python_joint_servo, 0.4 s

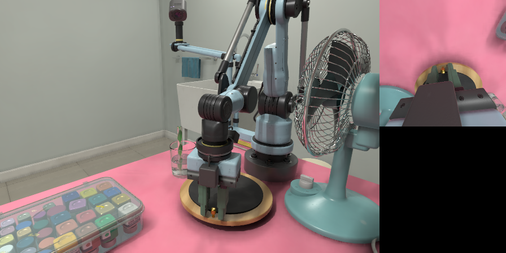R joints -12 15 139 0 90 -16, 322 69 50, 0 0 -100, 48 -88 0, 26. Camera 633 367 365, -61 -73 -30, -76 65 -1
arm.servo_j([-0.214, 0.263, 2.420, -0.003, 1.574, -0.283])
arm.gripper.move(0.026)

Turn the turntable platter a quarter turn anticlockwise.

arm.servo_j([-0.214, 0.254, 2.409, -0.003, 1.574, -0.283])
arm.gripper.move(0.044)
